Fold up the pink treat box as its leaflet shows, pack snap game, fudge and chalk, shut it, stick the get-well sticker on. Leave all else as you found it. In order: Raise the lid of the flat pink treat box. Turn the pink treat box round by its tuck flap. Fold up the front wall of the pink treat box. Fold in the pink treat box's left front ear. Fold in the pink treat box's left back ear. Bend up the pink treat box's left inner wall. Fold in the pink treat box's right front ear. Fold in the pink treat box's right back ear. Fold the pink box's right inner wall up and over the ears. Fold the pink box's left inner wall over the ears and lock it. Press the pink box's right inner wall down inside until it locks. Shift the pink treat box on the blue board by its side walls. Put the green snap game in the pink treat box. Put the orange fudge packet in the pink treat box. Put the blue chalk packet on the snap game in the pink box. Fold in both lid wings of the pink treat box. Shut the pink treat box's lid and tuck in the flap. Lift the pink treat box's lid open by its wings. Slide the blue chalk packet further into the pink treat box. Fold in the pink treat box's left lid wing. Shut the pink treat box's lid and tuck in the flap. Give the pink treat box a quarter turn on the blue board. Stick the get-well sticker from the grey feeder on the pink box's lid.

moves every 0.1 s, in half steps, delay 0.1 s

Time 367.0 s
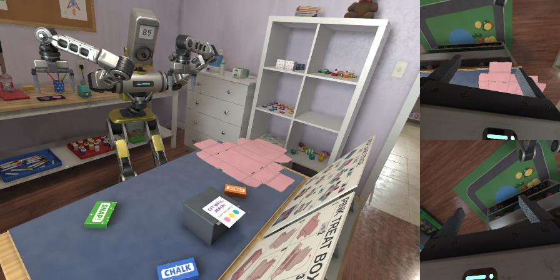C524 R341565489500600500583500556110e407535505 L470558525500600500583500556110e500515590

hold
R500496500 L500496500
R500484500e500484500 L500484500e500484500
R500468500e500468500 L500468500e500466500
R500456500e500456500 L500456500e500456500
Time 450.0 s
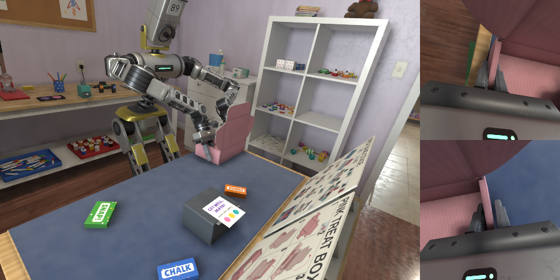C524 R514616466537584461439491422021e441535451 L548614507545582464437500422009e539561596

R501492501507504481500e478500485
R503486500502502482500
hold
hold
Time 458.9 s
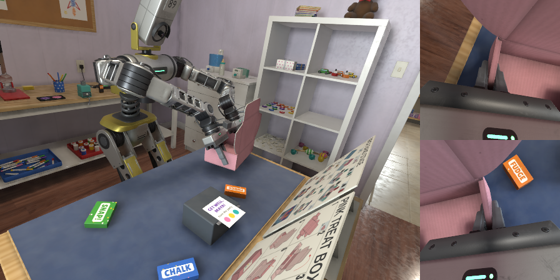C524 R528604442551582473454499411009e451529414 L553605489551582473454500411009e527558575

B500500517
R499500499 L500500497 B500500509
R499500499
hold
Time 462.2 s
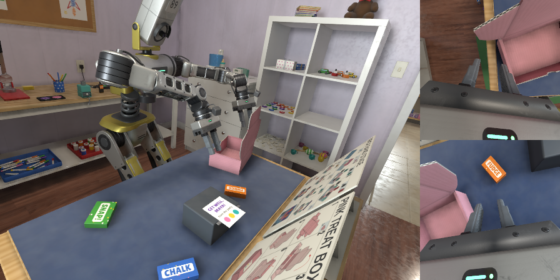C524 R513591433541587472438504422030e439522405 L556587511528592474415512449040e524544595

R446512403508526506500e422512473 L538456530525562510500
R437508411508526506500e422510479 L538454530526562509504
R426502424508526506500e419508484 L538456530526564509500
R416498433508526506500 L541458531526564509504
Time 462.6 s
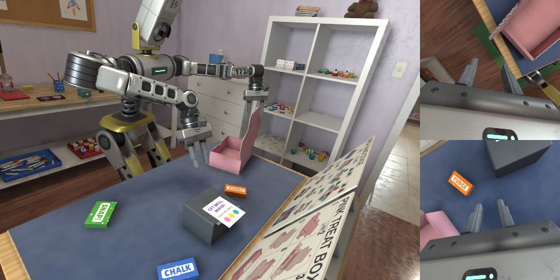C524 R499593411531591471422506437030e418524399 L566576518509598485400509501048e527535588

R405496442507526507500 L541458531526562509500
R401492446507526507500 L535458527524558508504
R399490450508526506500 L522474518515538505500
R398492452508526506500 L509492508507514502500
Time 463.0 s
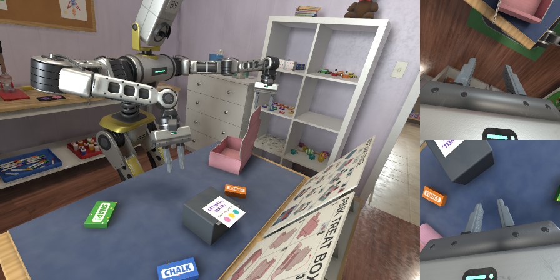C524 R480592400522593471413505451030e402528398 L572568523500600498408501538056e528530579

R399492450508526506500 L501500501
R398492449509526508500 L500500500
R398492449507526507500
R398494452507526507500
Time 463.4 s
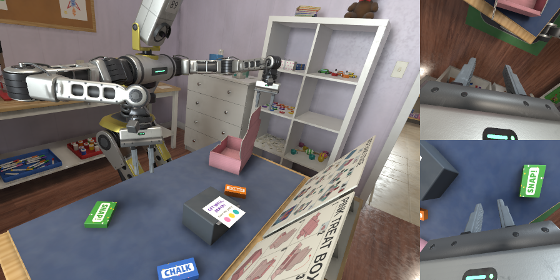C524 R458590390513596474405504470030e381536402 L573568524500600500409500540056e528529577

R401496455507526507500
R407506462508526506540e453534534
R436542479507520505540e469526525
R468572497504512504540e481512515
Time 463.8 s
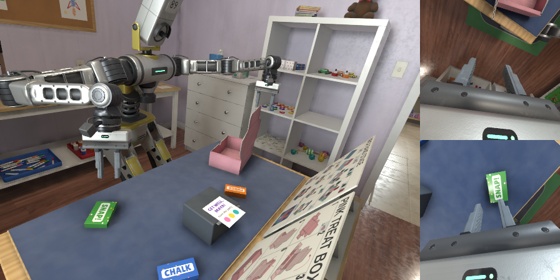C524 R438591381504598478401502488048e367544410 L573568524500600500408500540056e528528577

R487556504501506504523
R497520503
hold
hold
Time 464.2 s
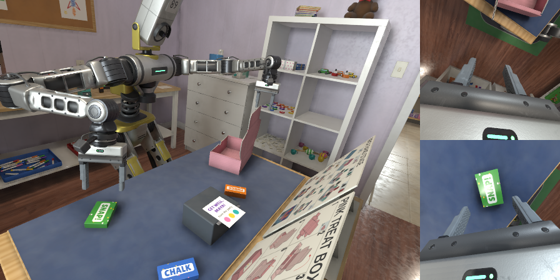C524 R435600381501598479400500492086e365545412 L573568524500600500408500540056e528528578

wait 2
R499542496
R495580491
R495584488e508480491
R498562489e516474485
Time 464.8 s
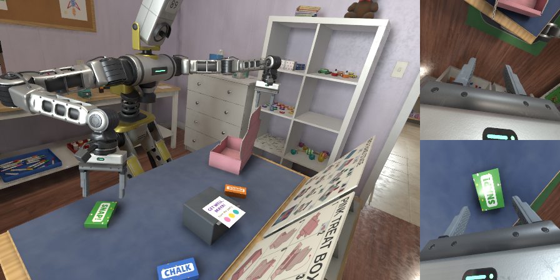C524 R435609380501598479400499492086e366544412 L573568524500600500408500540056e528528578

R500534494e512480489
R501512499
hold
R500498500499498499469
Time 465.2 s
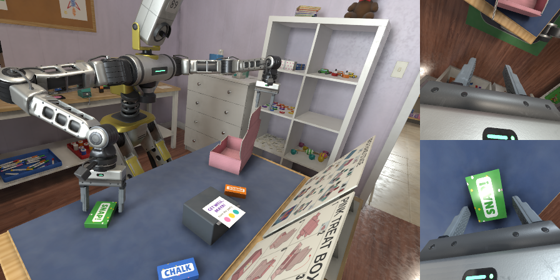C524 R434617379501598479400499492086e368540409 L573568524500600500408500540056e528528578

hold
R500500500500500500500
hold
R500496500
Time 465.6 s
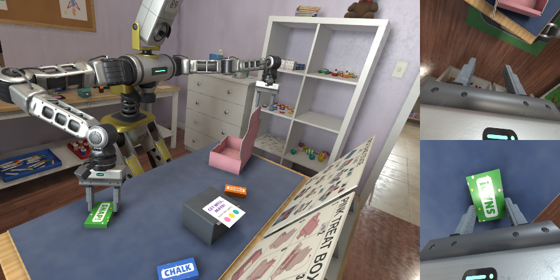C524 R435617379502598479400500491057e368541410 L573568524500600500408500540056e528528578

R500472500
R500444500
R500430500
R500434500
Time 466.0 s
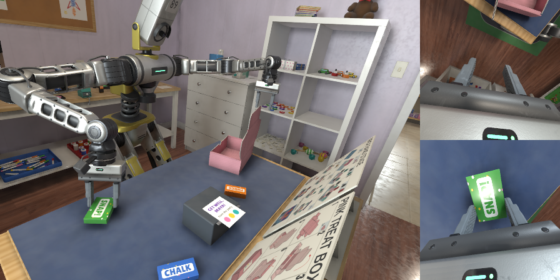C524 R434611379502598479400500492057e366541411 L573568524500600500408500540056e528528578

R500460500
hold
hold
R500500500
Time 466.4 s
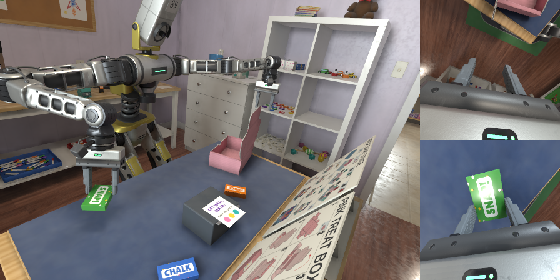C524 R435602379502598479400500491057e365541412 L573568524500600500408500540056e528528578

R505498506500498500500
R533496534499490499500e513502491
R563496564497482497500
R578494581497478497500
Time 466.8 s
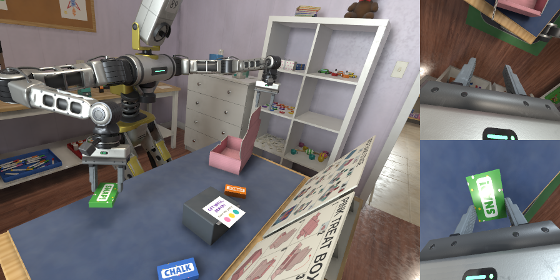C524 R439602384503598478401500486057e366541411 L573568524500600500408500540056e528528578

R577494584499478499500
R579494582497476497500
R579494582497476497500
R579494582497478497500
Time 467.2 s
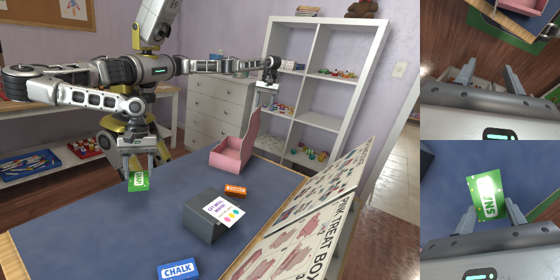C524 R456601402509597477405502470057e379537403 L573568524500600500408500540056e528528578

R579494582497478497500e605470476
R577494584497476497500
R578492581497476497500
R576494582497476497500
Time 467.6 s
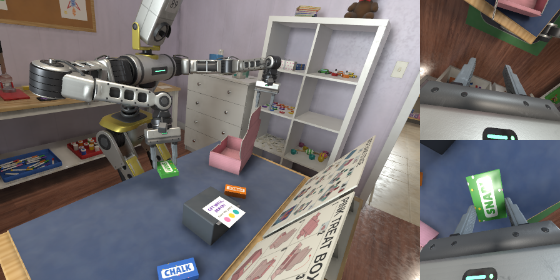C524 R473599419514596477411502454057e401531398 L573568524500600500408500540056e528528578

R579494582497478497500e618478512
R579494582497478497500e616478522
R579492582497476497500e612484532
R577492584497476497500e604488538
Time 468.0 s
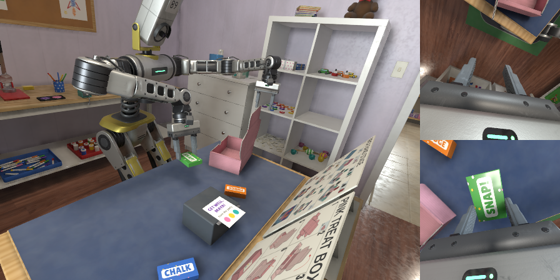C524 R492598439521595478422502437057e432526402 L573568524500600500408500540056e528528578

R578494581497478497500e599490548
R579494582497478497500
R579492582497476497500
R579492582497476497500
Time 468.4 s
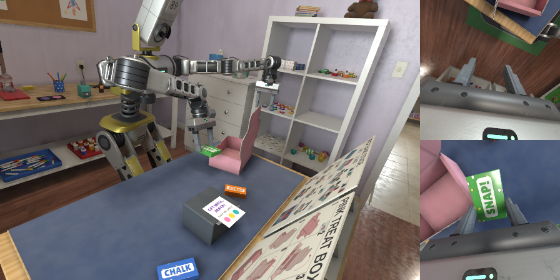C524 R507597455525595479432502427057e449525410 L573568524500600500408500540056e528529577

R578494581497476497500
R576494582497476497500
R578494581497476497500e562498576
R579494582497478497500e557502578
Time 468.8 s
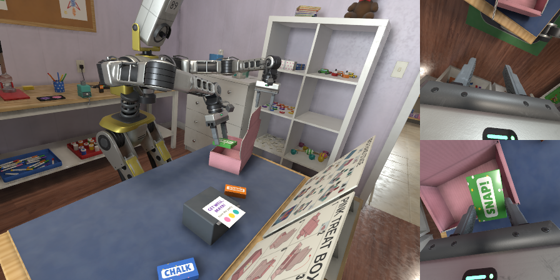C524 R524596473530594482446501416057e465526424 L573568524500600500408500540056e528529577

R575498578497478497500e548512575
R556526560500482500500e538526563
R536556535503490506500
R518576514504496510500
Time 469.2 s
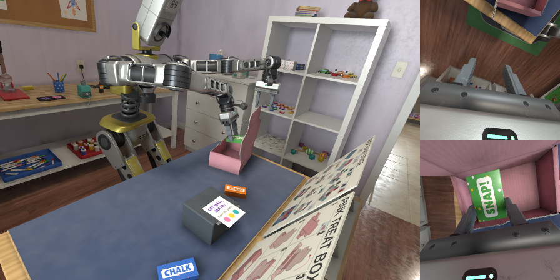C524 R538599487532594485459500409057e475528440 L573568524500600500408500540056e528528578

R505580503506498513500
R499568499508500515500
R499552499508500515511
R500528500505500509500
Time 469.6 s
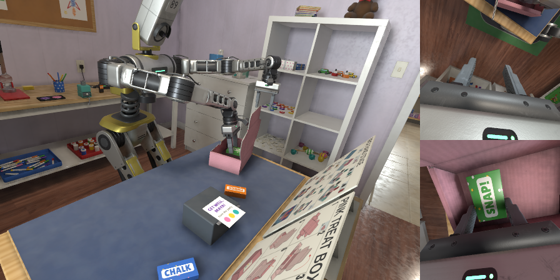C524 R539614488522597490459500409057e478539445 L573568524500600500408500540056e528528578

R500510500
hold
hold
hold
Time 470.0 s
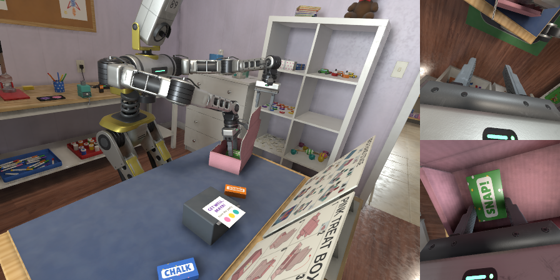C524 R539617488519598492460500409058e478541446 L573568524500600500408500540056e528528578

hold
hold
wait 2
R500452500494500487500
R500406497489500475500
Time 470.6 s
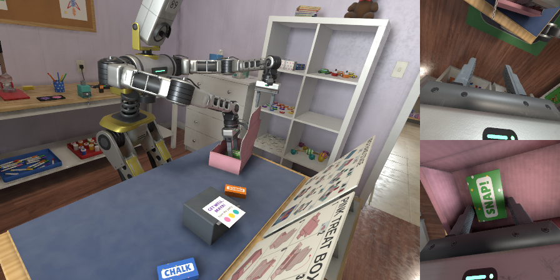C524 R539616488520598491459500409068e478541446 L573568524500600500408500540056e528528578

R496394490490498477500
R489414475494498487500
R476448446497494494500
R462478419500490500500
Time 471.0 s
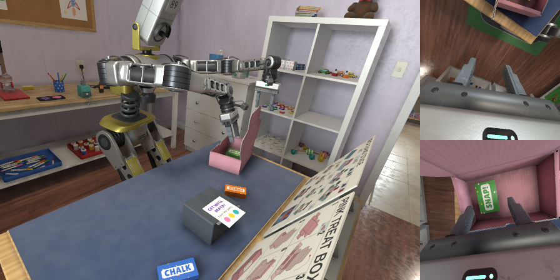C524 R537596485534593485461500408068e475529440 L573568524500600500408500540056e528528578

R456496403500490503500
R453500400500490503500e431486417
R453500400501488501500
R453500397500488503500
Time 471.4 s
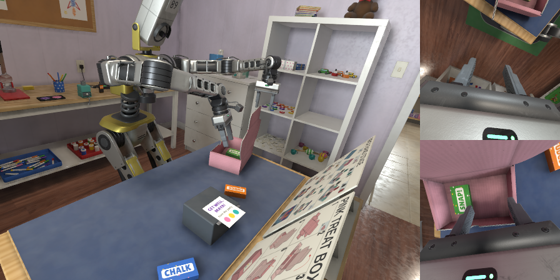C524 R528594464535593488468500405068e463525422 L573568524500600500408500540056e528529577

R456500397500488503500
R463500399500488503500
R482500398499490501500
R500500398500490500500e450502475
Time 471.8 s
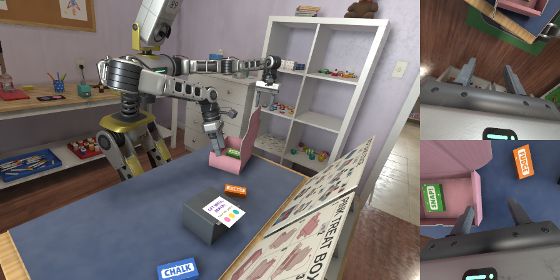C524 R519594442534594492477500403068e445526407 L573568524500600500408500540056e528529578

R517500396501490501500
R530502398500488503500
R537528421
R537548448500494500500
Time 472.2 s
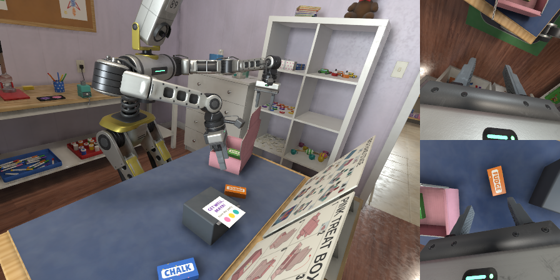C524 R523595420534594495485500401068e437527403 L573568524500600500408500540056e528528578

R523536474
R509512492
R501500501
hold
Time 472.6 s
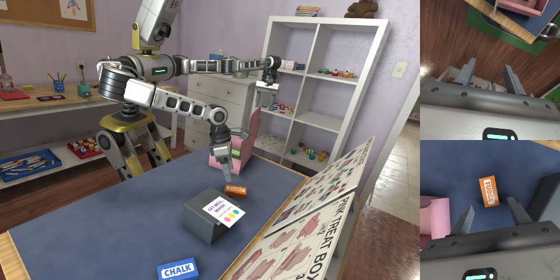C524 R527601415534594496487500401068e440531404 L573568524500600500408500540056e528528578

hold
hold
R511540498
R521578497
R523582496
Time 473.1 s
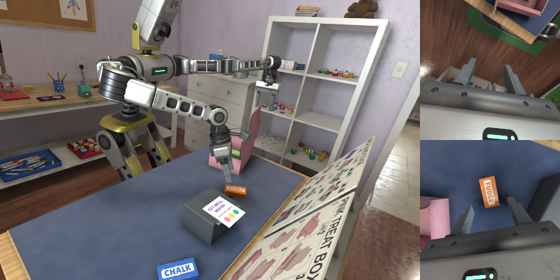C524 R528604415534594496486500401068e441533405 L573568524500600500408500540056e528528578

R520560495
R511532498499502499500
hold
R500500500
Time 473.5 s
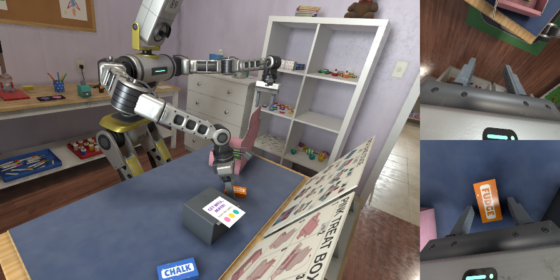C524 R532617415534594495486500401068e447540408 L573568524500600500408500540056e528528578

R500500500500500500468
hold
hold
hold
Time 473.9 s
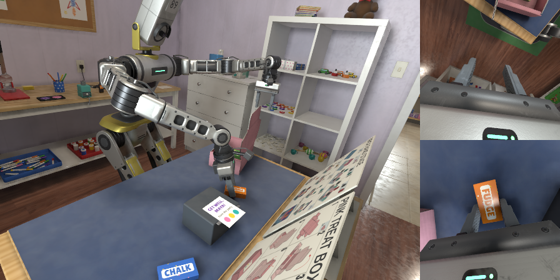C524 R532617415534594495486500401039e447540408 L573568524500600500408500540056e528528578

R500494500
R500464500
R500432500
R500414500
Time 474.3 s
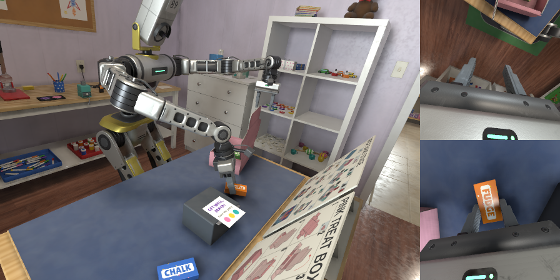C524 R532610415534594495486500401039e446537407 L573568524500600500408500540056e528528578

R500416500e490456495
R500416500
R500422500
R500452500
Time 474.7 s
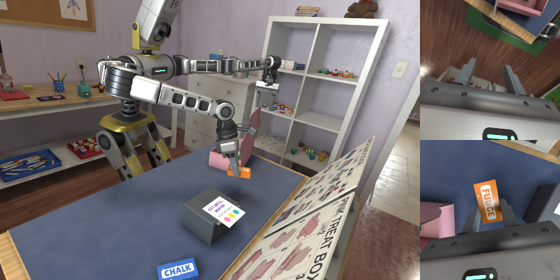C524 R532594415534594495486500401039e444530406 L573568524500600500408500540056e528528578

R501484501
hold
R500500500
R497500505
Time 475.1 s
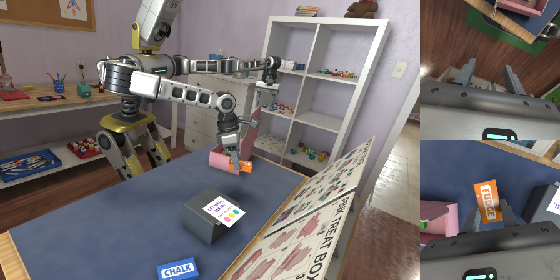C524 R532590415534594495486500401039e443527406 L573568524500600500408500540056e528528578

R477500537500506500500
R454500571499512499500
R445500589499514499500
R452500591499514499500
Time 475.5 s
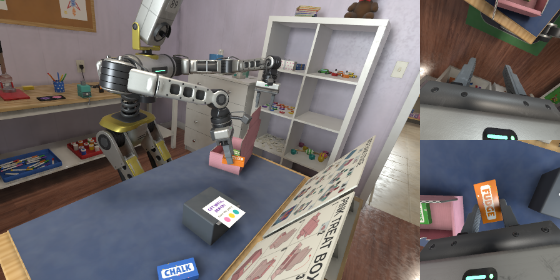C524 R526590425534594493480500402039e441526405 L573568524500600500408500540056e528528578

R471504590500514500500e518486511
R491506592501514499500e540486523
R513508593501514499500
R530512594500514500500
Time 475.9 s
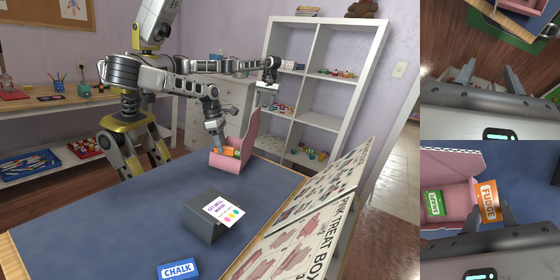C524 R521591444535593489470500404039e444523408 L573568524500600500408500540056e528528578

R544514592500514500500
R549518588500512497500
R536544564501510499500
R521570535e539536538
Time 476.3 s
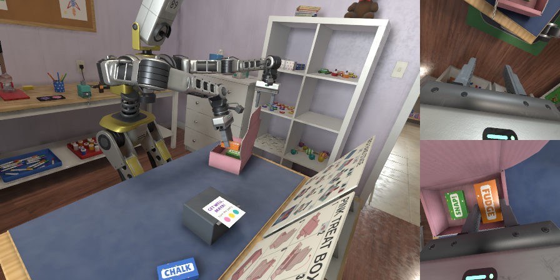C524 R530595464534593485461500408039e461525420 L573568524500600500408500540056e528528578

R508580512501502501500e523536523
R503576503501500501500
R499564501503500503500
R499550499500500503512
